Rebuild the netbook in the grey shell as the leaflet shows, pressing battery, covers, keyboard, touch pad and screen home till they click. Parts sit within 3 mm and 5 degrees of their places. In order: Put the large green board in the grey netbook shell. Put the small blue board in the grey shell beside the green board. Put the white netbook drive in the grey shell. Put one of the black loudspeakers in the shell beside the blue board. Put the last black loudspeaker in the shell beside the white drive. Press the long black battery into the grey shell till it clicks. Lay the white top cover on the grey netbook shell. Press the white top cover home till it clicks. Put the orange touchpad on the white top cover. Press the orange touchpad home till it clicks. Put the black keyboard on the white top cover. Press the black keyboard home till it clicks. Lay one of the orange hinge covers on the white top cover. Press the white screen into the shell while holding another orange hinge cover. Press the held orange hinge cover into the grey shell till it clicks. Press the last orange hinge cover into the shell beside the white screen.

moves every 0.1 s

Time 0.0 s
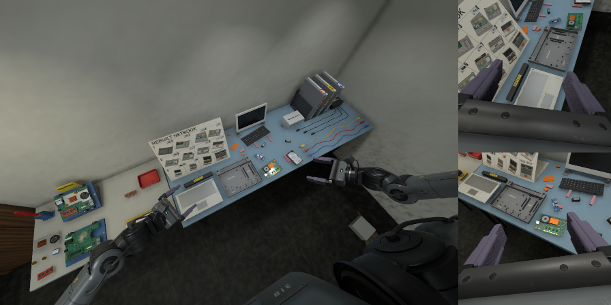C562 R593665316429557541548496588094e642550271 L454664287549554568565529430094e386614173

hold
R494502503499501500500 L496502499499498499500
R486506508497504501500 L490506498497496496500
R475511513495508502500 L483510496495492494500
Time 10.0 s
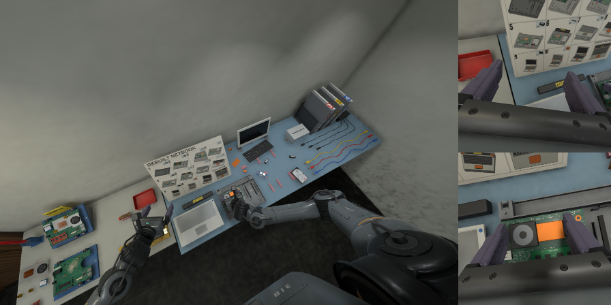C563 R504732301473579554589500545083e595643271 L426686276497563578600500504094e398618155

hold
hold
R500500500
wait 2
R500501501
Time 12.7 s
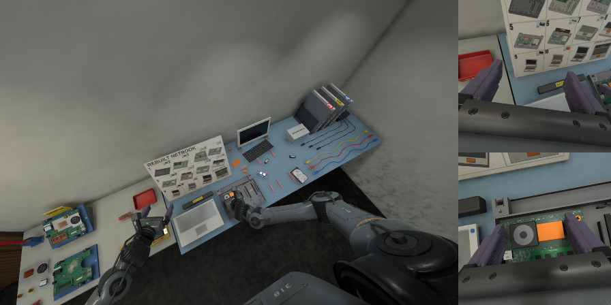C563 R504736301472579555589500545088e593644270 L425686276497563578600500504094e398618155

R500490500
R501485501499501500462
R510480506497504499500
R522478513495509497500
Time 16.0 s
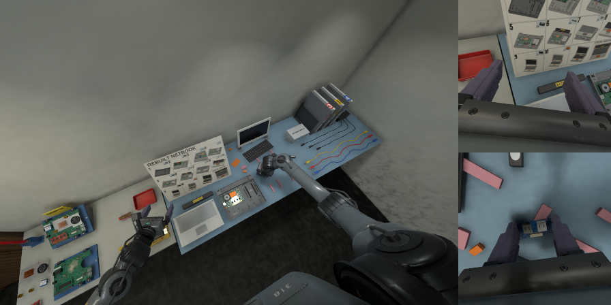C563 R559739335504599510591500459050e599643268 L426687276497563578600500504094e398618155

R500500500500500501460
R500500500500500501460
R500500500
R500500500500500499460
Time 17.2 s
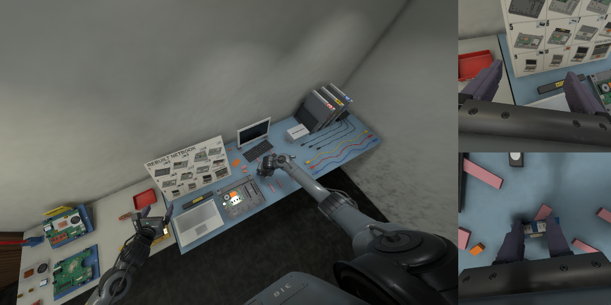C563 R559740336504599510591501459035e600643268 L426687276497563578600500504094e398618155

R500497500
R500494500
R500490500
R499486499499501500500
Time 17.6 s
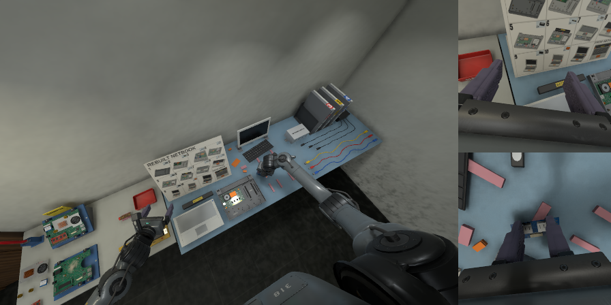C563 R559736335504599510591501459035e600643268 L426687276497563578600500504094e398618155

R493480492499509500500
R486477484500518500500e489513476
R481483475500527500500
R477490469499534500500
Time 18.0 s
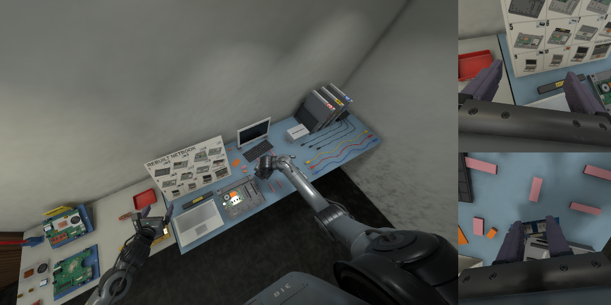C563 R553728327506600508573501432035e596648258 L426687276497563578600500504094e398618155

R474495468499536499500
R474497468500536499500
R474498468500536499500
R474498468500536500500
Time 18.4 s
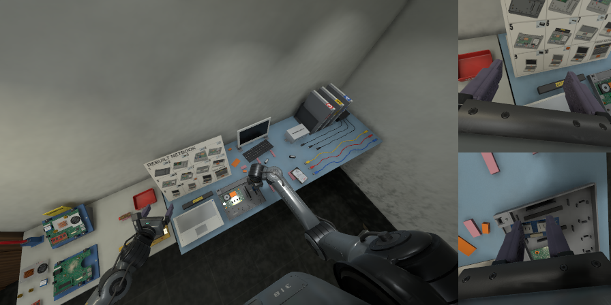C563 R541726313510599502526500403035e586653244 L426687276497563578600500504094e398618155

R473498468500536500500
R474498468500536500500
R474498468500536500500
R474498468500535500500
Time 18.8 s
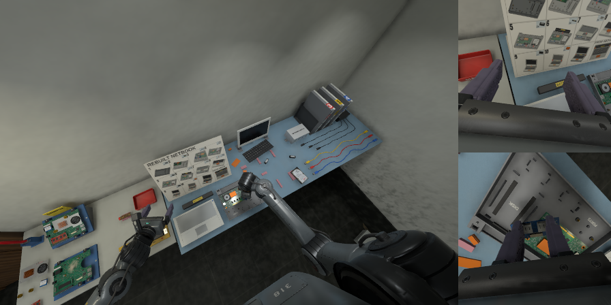C563 R529725298510599497470500405035e582654235 L426687276497563578600500504094e398618155

R473498468500536500500
R473499468499536500500
R473501468499535500500
R474503470500534500500
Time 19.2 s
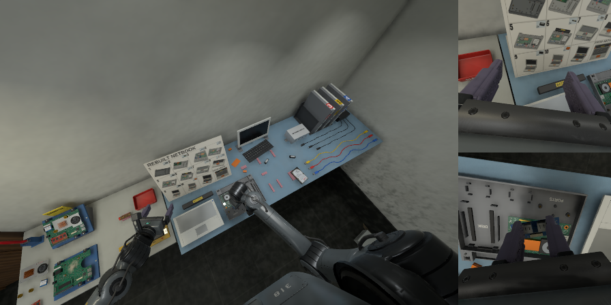C563 R517725284507599492424500435035e579654229 L425687276497563578600500504094e398618155

R480509476500527500500
R486516483500519500500
R492517491500511501500
R497514498
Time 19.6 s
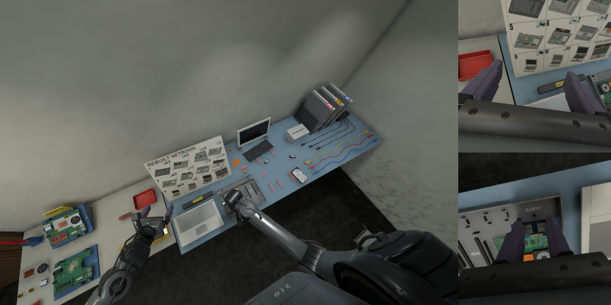C563 R512732277504599490410499456035e577654227 L425687276497563578600500504094e398618155

R500510501500500500500
R500507501
R500504500
hold
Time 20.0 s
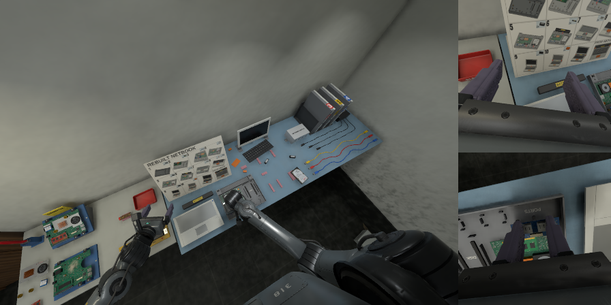C563 R512734278504599490410499455035e576654227 L426687276497563578600500504094e398618155

hold
hold
R501502500
R502504499500500499500
R501506499
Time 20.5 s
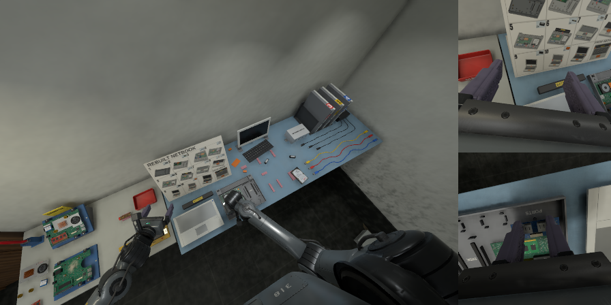C563 R512736277505599490411500455035e576654228 L426687276497563578600500504094e398618155

R500508500
R499508500
R500506500
R500504500
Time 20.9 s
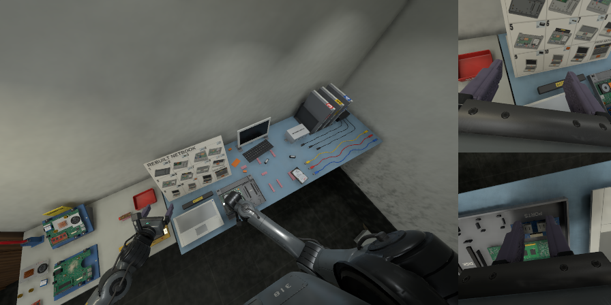C563 R512739277505599490411500455035e576654228 L425687276497563578600500504094e398618155

R500503501
R500502500
R500501500
hold
R500501500
R500501500500500500510
R500501500500500500503
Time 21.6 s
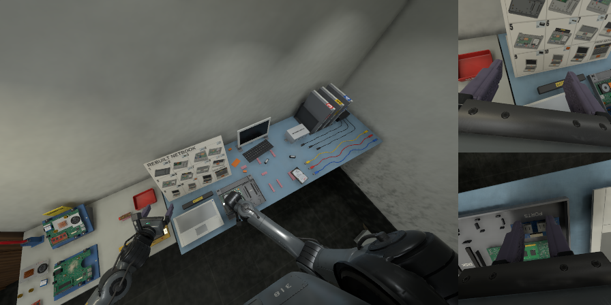C563 R512739277505599491410501455035e575654229 L426687276497563578600500504094e398618155

hold
hold
hold
hold
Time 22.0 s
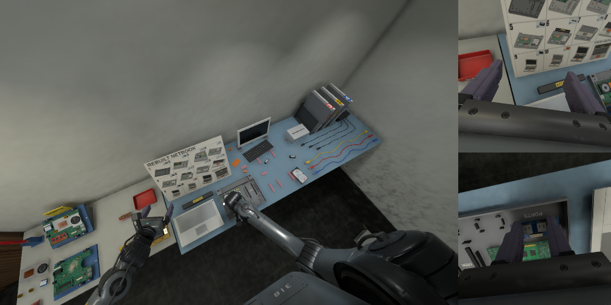C563 R512739277505599490410500455037e575654229 L426687276497563578600500504094e398618155

hold
R500498500
R500494500
R500488500
R501484500500499501540
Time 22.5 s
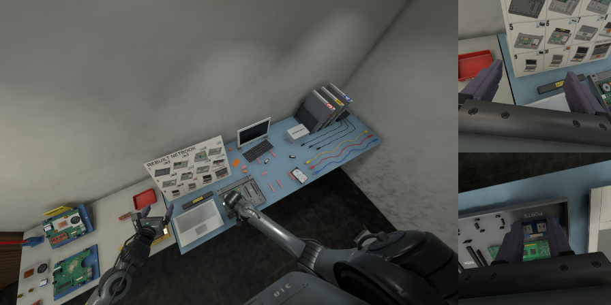C563 R512736277505599490411500455036e576654228 L426687276497563578600500504094e398618155

R507476503499494500540
R516470506498487499540
R528475512497478498540
R537484515496470496536
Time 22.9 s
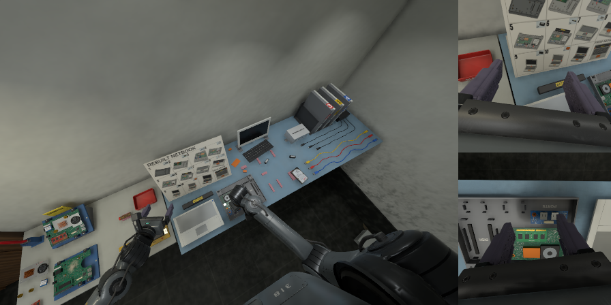C563 R522725281510599489425500434072e580653226 L426687276497563578600500504094e398618155

R541491517496467495500
R542494518497467495500
R542496519497467495500
R541497519497467495500
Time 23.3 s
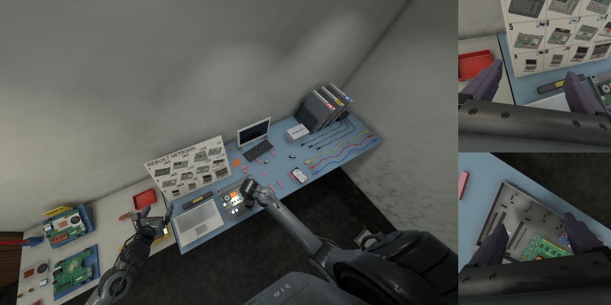C563 R540722290522597493468500405086e587653228 L426687276497563578600500504094e398618155

R541497519498467494500
R541497519500467494500
R541497520500467494500
R540496520501467495500
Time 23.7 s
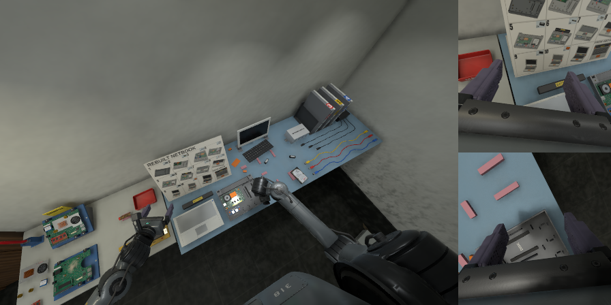C563 R558721298531595506520500402086e599650233 L426687276497563578600500504094e398618155

R539496521502467495500
R540496521502467495500
R539496522503467495500
R537497521503467496500e560448545
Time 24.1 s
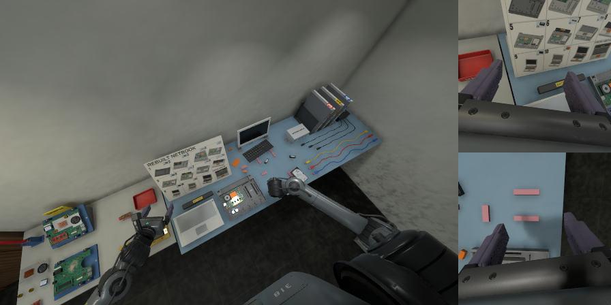C563 R575719308530591527566500425086e623637246 L425687276497563578600500504094e398618155

R538497521504467496500e553439544
R537497520504467497500e543433544
R537496520505467498500e532434538
R537495521505467498500
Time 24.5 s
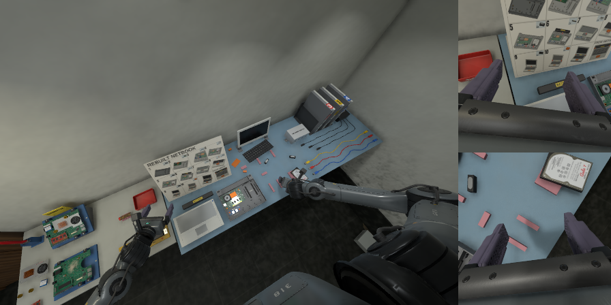C563 R592718317516588545594500467086e642609265 L426687277497563578600500504094e398618155

R536496519505467499500
R535496520506467500500
R535496519506466500500
R534497518506466501500
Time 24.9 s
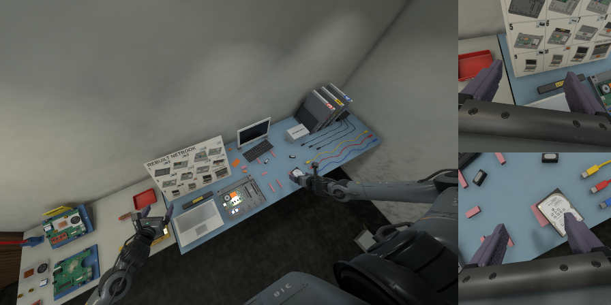C563 R608716325490584554598500519086e647591271 L426687276497563578600500504094e398618155

R533500517506467502500
R531505515505469503500
R523513511503476502500
R514520506502485502500
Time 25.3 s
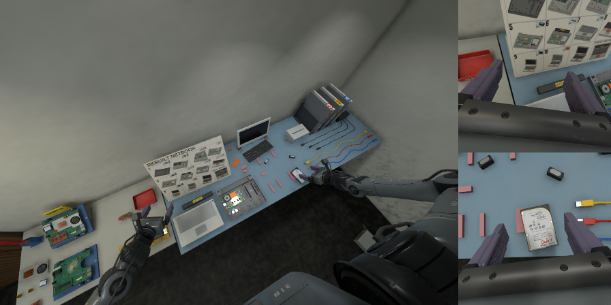C563 R620720332466579550582500557086e647591271 L426687276497563578600500504094e398618155

R505521502501493501500
R501517500
R500511501500500500500
R500506501
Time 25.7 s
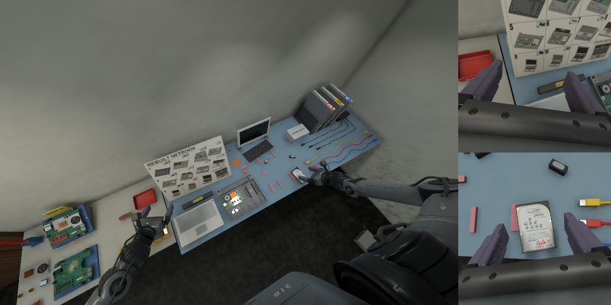C563 R621726332463579549580500560086e645600268 L426687276497563578600500504094e398618155

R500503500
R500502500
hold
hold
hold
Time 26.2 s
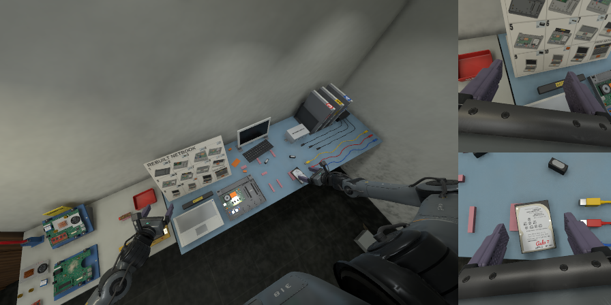C563 R621727332463579549580500560086e645601268 L426687276497563578600500504094e398618155

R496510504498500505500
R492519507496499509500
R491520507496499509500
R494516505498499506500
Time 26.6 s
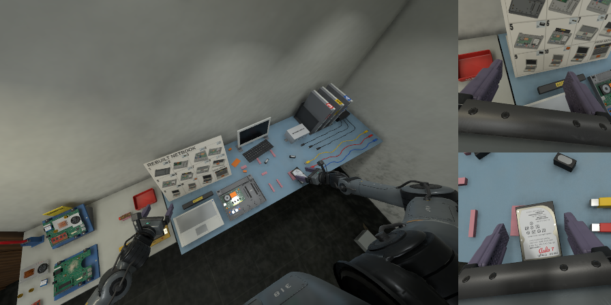C563 R618733334455577545579511560086e640611268 L425687276497563578600500504094e398618155

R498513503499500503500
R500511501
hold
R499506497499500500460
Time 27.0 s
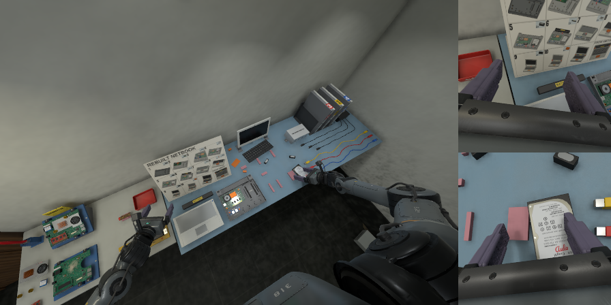C563 R618736336453576545579513560086e636616268 L426687277497563578600500504094e398618155

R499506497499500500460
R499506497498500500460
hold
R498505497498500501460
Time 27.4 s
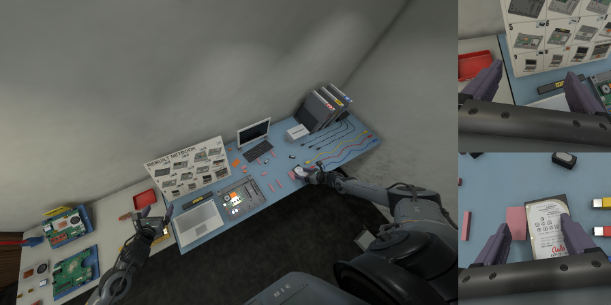C563 R619737336454576546579511560069e636616268 L426687277497563578600500504094e398618155

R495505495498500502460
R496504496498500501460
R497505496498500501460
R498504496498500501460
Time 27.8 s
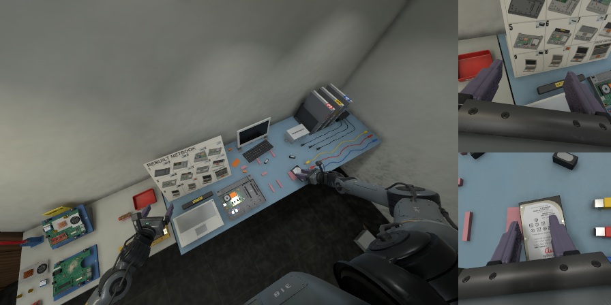C563 R618737336453576545579512560035e636616268 L426687277497563578600500504094e398618155

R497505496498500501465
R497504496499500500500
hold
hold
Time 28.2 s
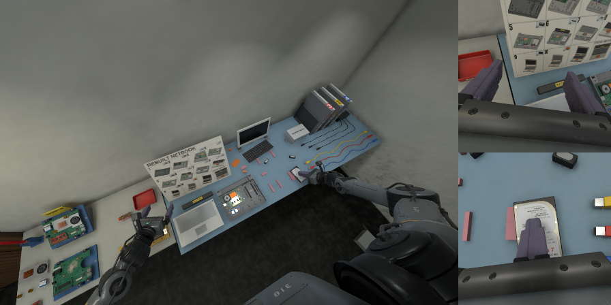C563 R618737336453576545579513560000e636616268 L426687277497563578600500504094e398618155

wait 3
R498500497499500500540
R497496497499500500540
R498492500500500500540
R500490504500501500540
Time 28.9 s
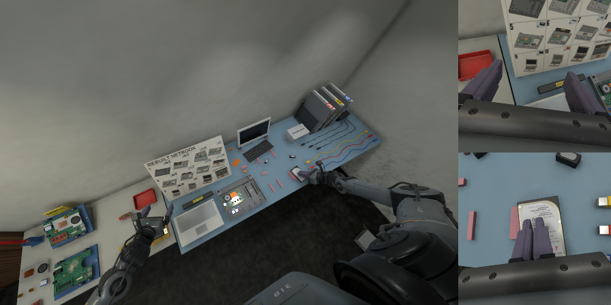C563 R617735335453576545579513560013e638614268 L425687276497563578600500504094e398618155

R499492505500502499540
R498495503500502499540
R499497502500501500540
R500499501500500500529
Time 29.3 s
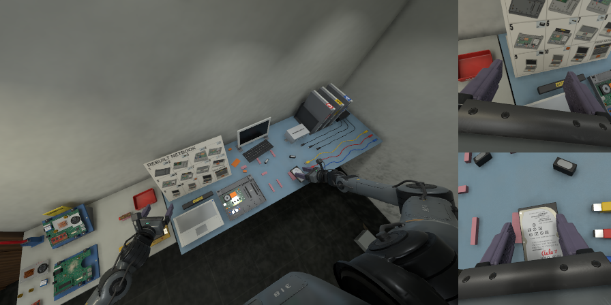C563 R617733337455577546580513558071e639611268 L426687276497563578600500504094e398618155

hold
hold
hold
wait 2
R501507501
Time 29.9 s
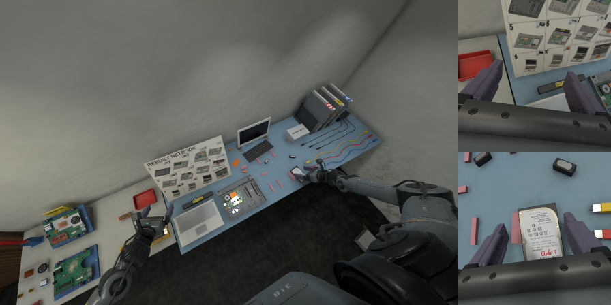C563 R617733337455577546580513558085e639611269 L426687276497563578600500504094e398618155

R502513502501501500500
R500513501
R500511500
R501506501
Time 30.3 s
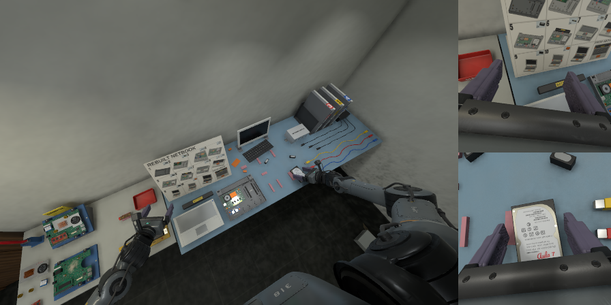C563 R617738337455576547581512558085e635617268 L426687276497563578600500504094e398618155

hold
R500500500
R500500499500500500460
R500500500500500500460
R500500500500500500460
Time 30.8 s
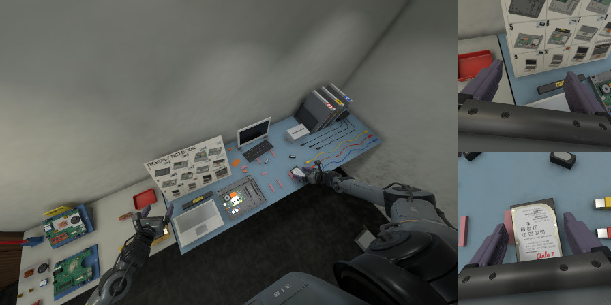C563 R618738337455576547581512558085e635618268 L426687276497563578600500504094e398618155

hold
R500500500500500500460
R500500500500500500460
R500500500500500500490
R500500500500500500490
R500500500500500500490
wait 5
